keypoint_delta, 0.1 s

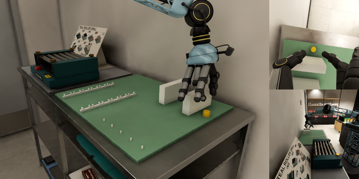R 265 279 702, 17 96 -20, -71 -2 -70, 52, tips 0 -39 176, 30 125 157, 0 37 178, -30 125 157. Base. Camera 384, 0 36 93, 100 0 0

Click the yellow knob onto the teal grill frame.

R501520499507497503499500498t500499500i500499500m500500500r500500500 B500500500
